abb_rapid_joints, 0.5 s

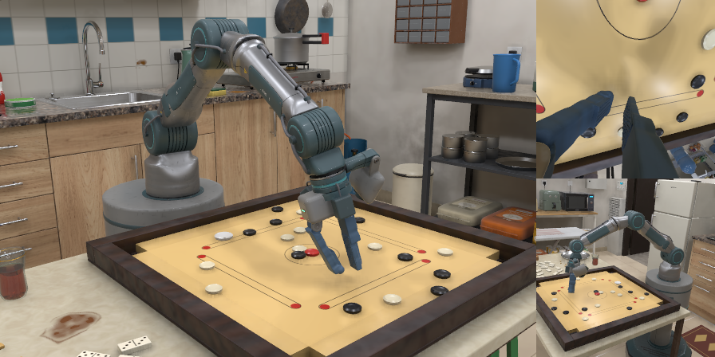R joints 41 48 69 15 53 6, 610 -438 805, 27 5 -96, 79 56 25, 21. Torso joints 23. Base. Camera 752 -1373 1214, -29 92 -26, 95 30 -2
MoveAbsJ [41.2,48.5,69.5,15.5,53.0,5.7], vmax, fine, tool0;
g_MoveTo 20.8;
Set_torso [22.5];
Set_base [0.0,0.0,0.0];

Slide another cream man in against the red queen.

MoveAbsJ [40.8,62.5,43.3,18.4,55.2,-9.7], vmax, fine, tool0;
Set_base [0.0,-0.1,0.0];
